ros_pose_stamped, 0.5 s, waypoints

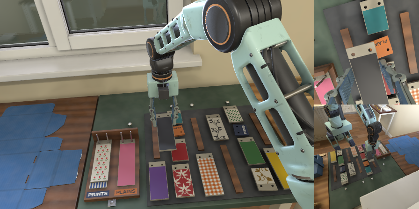R 604 34 102, 0 0 -100, -34 -94 0, 55. Camera -15 299 703, 73 -28 -62, -40 -91 -5
pose: {position: {x: 0.6042, y: 0.0345, z: 0.1023}, orientation: {x: 0.985, y: -0.171, z: 0.002, w: 0.001}}
gripper: {position: 0.0548}

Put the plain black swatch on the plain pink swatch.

pose: {position: {x: 0.6023, y: 0.1850, z: 0.0974}, orientation: {x: 0.985, y: -0.171, z: 0.000, w: -0.005}}
gripper: {position: 0.0459}
